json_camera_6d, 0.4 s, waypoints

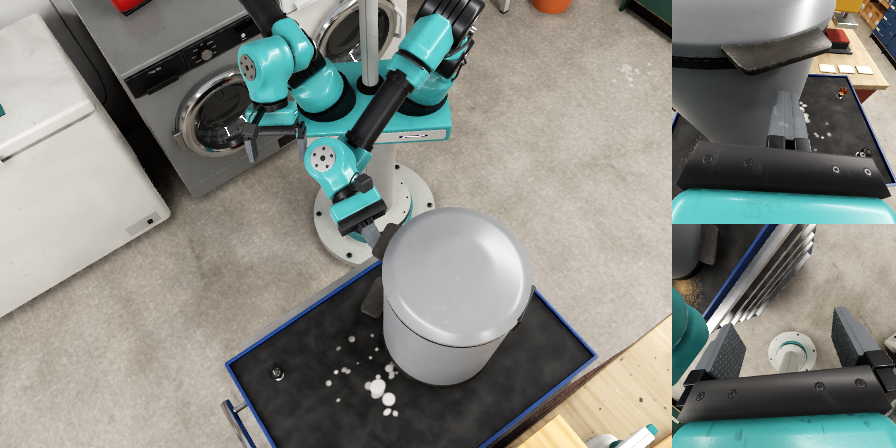R -120 -147 1138, 8 84 54, -99 1 13, 94. L 77 40 1019, 47 86 -21, -88 46 -9, 0. Camera 1227, -7 -46 -89
{"right": {"position": [-0.120, -0.147, 1.138], "rotation": [-0.109, 0.544, -0.832, -0.991, 0.007, 0.134], "gripper": 0.094}, "left": {"position": [0.077, 0.040, 1.019], "rotation": [-0.015, -0.227, -0.974, -0.881, 0.463, -0.094], "gripper": 0.000}}

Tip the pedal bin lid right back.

{"right": {"position": [-0.120, -0.147, 1.138], "rotation": [-0.109, 0.544, -0.832, -0.991, 0.007, 0.134], "gripper": 0.094}, "left": {"position": [0.085, 0.035, 0.999], "rotation": [-0.003, -0.267, -0.964, -0.873, 0.471, -0.127], "gripper": 0.000}}
